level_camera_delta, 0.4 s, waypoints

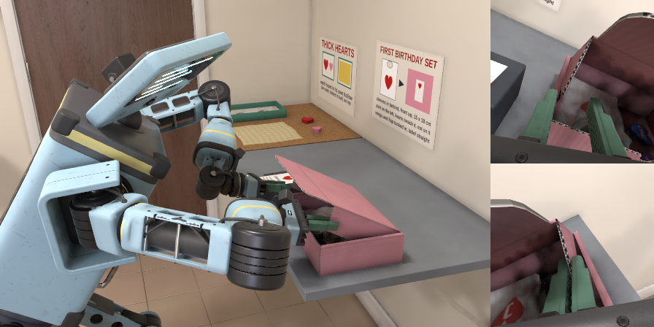R 181 548 968, 98 18 13, 10 18 -98, 3. L 86 556 1197, 95 20 25, 28 -18 -94, 34. Base. Camera 672, -1 37 93, 100 4 0

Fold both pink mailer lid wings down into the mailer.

R501501500500501501502 L465493488523509509500 B500500500
